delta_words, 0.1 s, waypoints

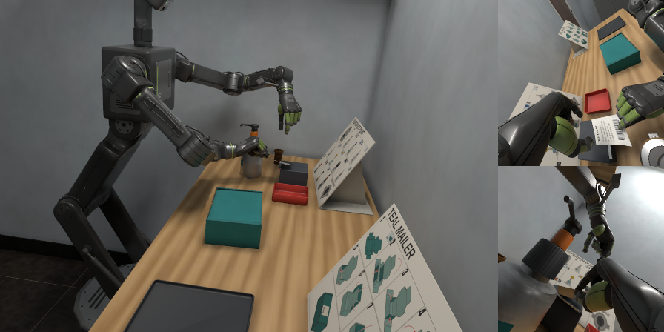R 108 477 1544, 82 53 23, 51 -85 13, 0, tips 15 42 123, 17 52 125, 6 44 63, -10 41 56, -22 41 51. L 170 370 1555, 0 100 0, -29 0 96, 26, tips 15 -18 125, 15 -75 125, 7 -43 74, -10 -40 66, -21 -39 59. Base. Camera 1394, 3 32 95, 100 -8 0

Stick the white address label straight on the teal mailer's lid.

R left 11 up 19 near 8 tipaway 0t501513494i502485493m500499501r500500500l501499500 L right 1 down 1 tipaway 0 close 1t500500500i500500500m500500500r500500500l500500499 B500501500
